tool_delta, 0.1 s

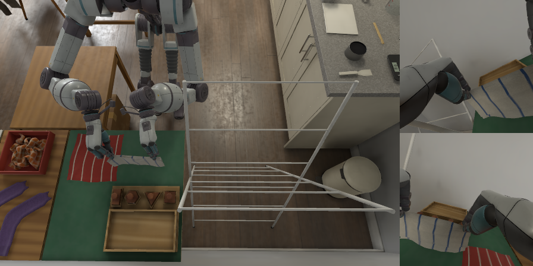R -399 1017 305, 30 86 -42, -14 -39 -91, 0, tips 16 48 154, 25 61 154, 9 56 79. L -207 1017 308, 17 84 -51, -20 54 82, 0, tips 19 -46 154, 26 -65 155, 9 -56 78. Base. Camera 1210, -1 93 37, 100 1 0

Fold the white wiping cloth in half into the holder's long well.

R500509500499502501500t506518495i502487495m500499501 L503491501501498499500t503485495i502514495m500500500
